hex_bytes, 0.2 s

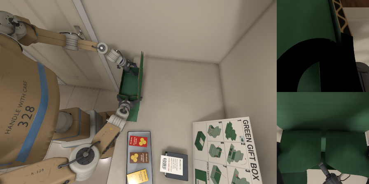R -92 797 325, 10 67 74, -99 0 13, 126, tips 0 -80 142, 0 81 141. L -38 804 532, 62 79 -1, 8 -5 100, 4, tips 0 11 144, 0 -10 144. Base. Camera 1670, -4 91 41, 100 4 0

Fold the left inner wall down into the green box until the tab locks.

8057FA7E780080080000080084581C80079F82B800800800800800800FFF800800800800800800800800800
